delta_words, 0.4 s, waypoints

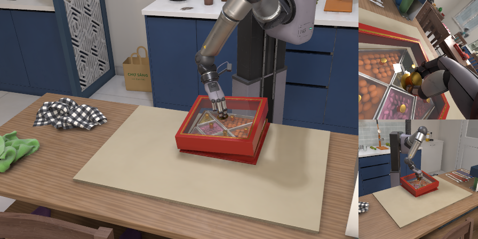R 109 729 1259, 13 99 -3, 15 -5 -99, 17, tips 12 22 104, 20 53 106, 5 49 106, -8 36 47. Base. Camera 852, -3 51 86, 100 6 0

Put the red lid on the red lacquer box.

R right 11 down 6 away 5 tipaway 0 close 15t501513497i499492498m500494498r500500500 B500500500
